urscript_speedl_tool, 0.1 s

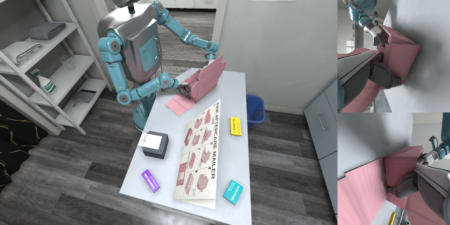R 86 813 719, 53 67 -52, 63 11 77, 0, tips 15 37 124, 20 50 125, 3 47 123. L 241 794 852, 38 81 -45, 75 1 66, 44, tips 16 -30 123, 23 -93 126, 3 -85 126. Base. Camera 833, -6 81 59, 100 8 0

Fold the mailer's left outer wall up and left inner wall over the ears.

speedl(in_tool([0.000, 0.000, 0.000, 0.00, 0.00, 0.00]), a=5) # right
rq_move(254) # right
set_thumb([0.000, 0.000, 0.000]) # right
set_index([0.000, 0.000, 0.000]) # right
set_middle([0.000, 0.000, 0.000]) # right
speedl(in_tool([0.003, -0.010, -0.001, 0.00, 0.00, 0.00]), a=5) # left
rq_move(143) # left
set_thumb([0.000, -0.057, -0.013]) # left
set_index([-0.003, 0.036, 0.006]) # left
set_middle([0.000, 0.016, -0.003]) # left
set_base([0.000, 0.000, 0.00])
